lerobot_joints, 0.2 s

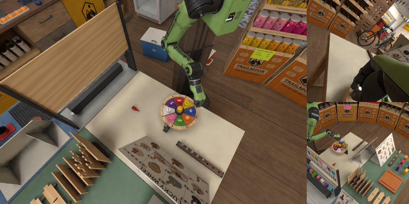R joints -31 10 135 -61 4, 331 -196 75, 12 -10 -99, 99 5 11, 3, tips 15 37 124, 24 54 125, 5 56 125, -10 43 56. Torso joints 829. Base. Camera 630 -526 849, -46 9 -89, 31 95 -6
{"j1.pos": -30.7, "j2.pos": 10.0, "j3.pos": 134.9, "j4.pos": -60.7, "j5.pos": 4.2, "grip.pos": 3, "thumb_x.pos": 15.2, "thumb_y.pos": 37.4, "thumb_z.pos": 123.8, "index_x.pos": 23.7, "index_y.pos": 53.7, "index_z.pos": 124.9, "middle_x.pos": 5.4, "middle_y.pos": 56.2, "middle_z.pos": 124.9, "ring_x.pos": -10.0, "ring_y.pos": 42.8, "ring_z.pos": 55.8, "t1.pos": 828.7, "forward.pos": 0.0, "left.pos": 0.0, "turn_left.pos": 0.0}

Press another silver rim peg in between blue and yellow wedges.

{"j1.pos": -30.7, "j2.pos": 9.8, "j3.pos": 134.7, "j4.pos": -60.6, "j5.pos": 3.9, "grip.pos": 0, "thumb_x.pos": 16.1, "thumb_y.pos": 53.5, "thumb_z.pos": 117.9, "index_x.pos": 21.9, "index_y.pos": 46.6, "index_z.pos": 122.8, "middle_x.pos": 5.3, "middle_y.pos": 47.6, "middle_z.pos": 121.0, "ring_x.pos": -10.0, "ring_y.pos": 42.8, "ring_z.pos": 56.6, "t1.pos": 828.6, "forward.pos": 0.0, "left.pos": 0.0, "turn_left.pos": 0.0}
